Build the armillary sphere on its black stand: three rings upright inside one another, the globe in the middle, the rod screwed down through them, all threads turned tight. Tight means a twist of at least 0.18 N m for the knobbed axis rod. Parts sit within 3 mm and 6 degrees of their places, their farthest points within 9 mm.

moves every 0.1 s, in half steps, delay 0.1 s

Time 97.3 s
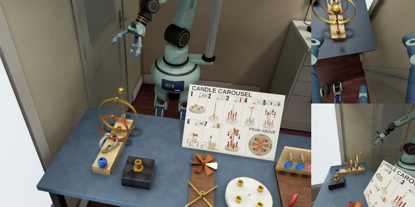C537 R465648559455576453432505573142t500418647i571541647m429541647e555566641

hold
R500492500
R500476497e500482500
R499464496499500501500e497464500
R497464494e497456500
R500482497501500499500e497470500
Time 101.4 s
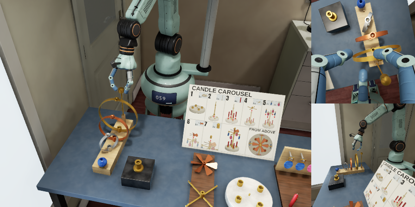C537 R465659481488594468445520581043t500470647i526515647m475515647e511557568

B544492500
B533494500
B520496500
B508499500
hold
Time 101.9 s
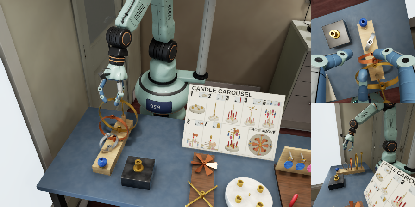C537 R459659466488594468445520581043t500470647i526515647m475515647e506557553

hold
hold
hold
hold
hold
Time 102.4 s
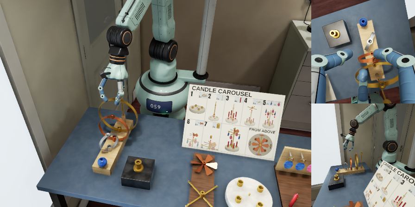C537 R459659467488594468445520581043t500470647i526515647m475515647e506557553

hold
R502502496
R506506489497502500500
R513516476493504501500
R519528465490504501500
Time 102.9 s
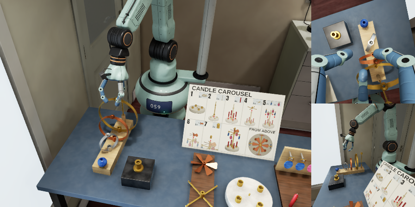C537 R461660464487593466446522581043t500470647i526515647m475515647e506557552

R528540448489506497500
R535550436490508496500
R540558432494510494500
R544562430502510490500
R544564433510508487500
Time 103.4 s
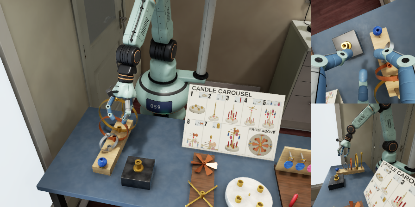C537 R470674448488592463454528584043t500470647i526515647m475515647e502562536

R542568437517508486500
R541568444523508486500
R536564451527506488500
R531560462529506489500
R528556471530506491500
